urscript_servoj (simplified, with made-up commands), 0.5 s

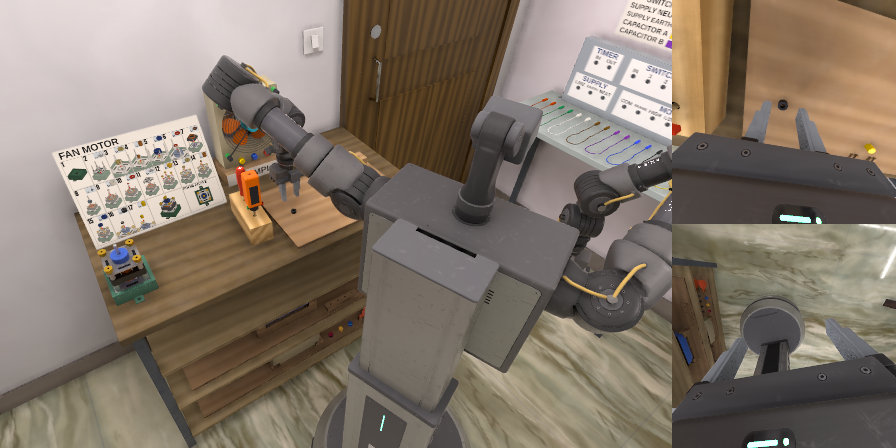R joints 127 15 -134 144 -43 -1 -156, 342 -180 914, 0 0 -100, 0 -100 0, 110. L joints 18 121 -54 125 -47 7 -2, 216 602 898, 0 0 -100, 94 -34 0, 36. Torso joints 678. Base. Camera -587 -133 1762, 61 42 -67, 58 -81 2
right: servoj([2.2127, 0.2665, -2.3338, 2.5049, -0.7571, -0.0120, -2.7255])
right: rq_move(0)
left: servoj([0.3155, 2.1156, -0.9407, 2.1811, -0.8245, 0.1296, -0.0269])
left: rq_move(172)
set_torso([0.678])
set_base([0.000, 0.000, 0.0000])

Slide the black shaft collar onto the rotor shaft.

left: servoj([0.3098, 2.0763, -0.9621, 2.2225, -0.8118, 0.0573, 0.0062])
set_base([0.000, 0.000, 0.0006])
